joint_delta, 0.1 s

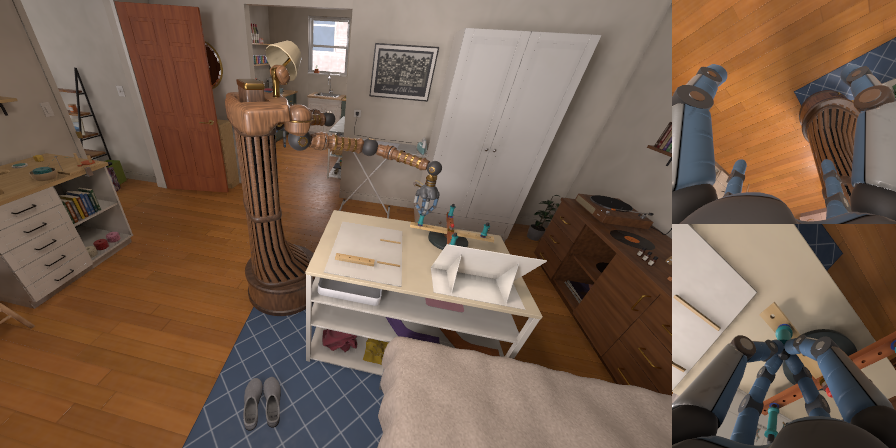R joints 0 81 91 63 -82 -86 -27, 729 -622 971, 0 0 -100, 80 -60 0, 11, tips 0 -14 178, 15 0 178, 0 17 178, -16 0 178. L joints 6 86 86 129 -90 -95 27, 250 665 1078, 0 0 -100, 95 -31 0, 195, tips 0 110 179, 110 0 179, 0 -110 179, -110 0 179. Torso joints 368. Base. Camera -456 -1722 1790, 40 75 -53, 90 -44 6

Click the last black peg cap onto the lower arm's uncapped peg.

R501495501498503503501489t500517489i472500481m499473482r527502482
